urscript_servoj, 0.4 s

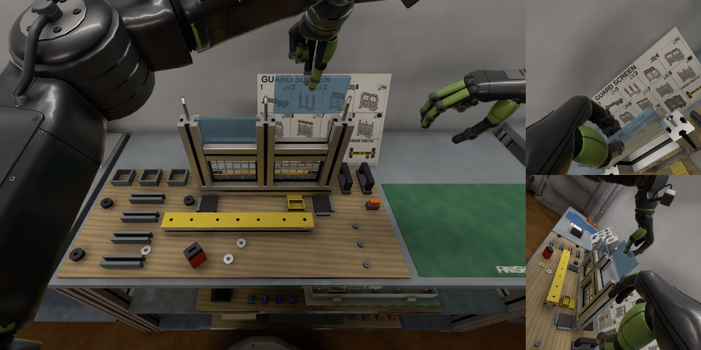R joints 82 76 -66 86 135 -76 -60, 464 -341 343, 12 32 -94, 33 88 34, 53, tips 15 13 124, 23 81 125, 6 80 125, -10 40 66, -21 39 60. L joints 110 -6 -87 59 72 -87 64, 569 -104 383, 0 5 -100, -100 0 0, 3, tips 15 -36 125, 23 -55 125, 7 -54 126, -10 -43 56, -22 -42 51. Torso joints 460. Base. Head 0 49. Camera 102 -4 626, 66 0 -75, 0 -100 0
servoj([1.4301, 1.3230, -1.1476, 1.4983, 2.3629, -1.3206, -1.0411]) # right
rq_move(114) # right
set_thumb([0.015, 0.013, 0.124]) # right
set_index([0.023, 0.081, 0.125]) # right
set_middle([0.006, 0.080, 0.125]) # right
set_ring([-0.010, 0.040, 0.066]) # right
set_little([-0.021, 0.039, 0.060]) # right
servoj([1.9139, -0.1110, -1.5271, 1.0346, 1.2584, -1.5155, 1.1243]) # left
rq_move(246) # left
set_thumb([0.015, -0.036, 0.125]) # left
set_index([0.023, -0.055, 0.125]) # left
set_middle([0.007, -0.054, 0.126]) # left
set_ring([-0.010, -0.043, 0.056]) # left
set_little([-0.022, -0.042, 0.051]) # left
set_torso([0.460])
set_base([0.000, 0.000, 0.0000])
set_head([-0.0005, 0.8493])

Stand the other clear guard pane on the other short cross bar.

servoj([1.4296, 1.3246, -1.1473, 1.4983, 2.3644, -1.3213, -1.0423]) # right
rq_move(113) # right
set_little([-0.021, 0.040, 0.059]) # right
servoj([1.9058, -0.1064, -1.5329, 1.0483, 1.2453, -1.5077, 1.1358]) # left
rq_move(255) # left
set_thumb([0.016, -0.049, 0.120]) # left
set_index([0.023, -0.050, 0.124]) # left
set_middle([0.006, -0.046, 0.122]) # left
set_ring([-0.010, -0.044, 0.056]) # left
set_base([0.000, 0.000, 0.0002])
